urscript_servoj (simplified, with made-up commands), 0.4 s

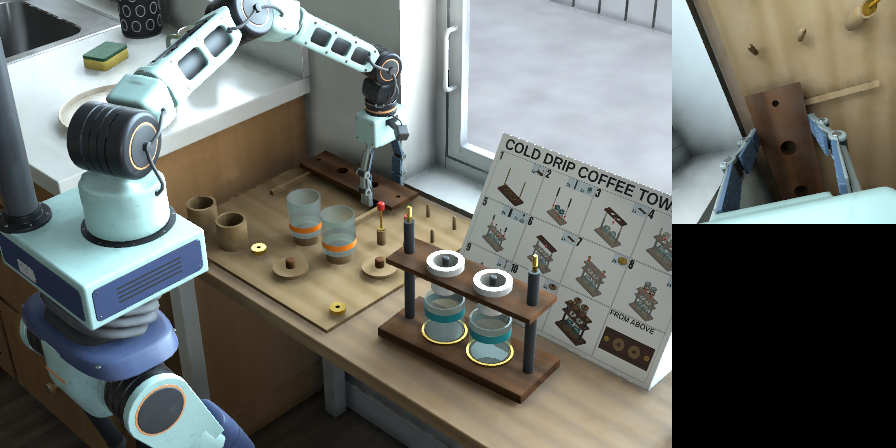R joints -21 74 -30 59 37 55 79, 671 75 772, 0 1 -100, -100 0 0, 79. Torso joints 384. Base. Camera -690 -1292 1881, 57 63 -53, 73 -69 -4
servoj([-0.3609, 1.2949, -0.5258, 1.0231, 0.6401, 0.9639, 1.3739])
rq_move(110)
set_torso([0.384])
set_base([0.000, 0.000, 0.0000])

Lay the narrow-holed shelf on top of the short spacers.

servoj([-0.3741, 1.1987, -0.5683, 1.1267, 0.6590, 0.9832, 1.3123])
rq_move(129)
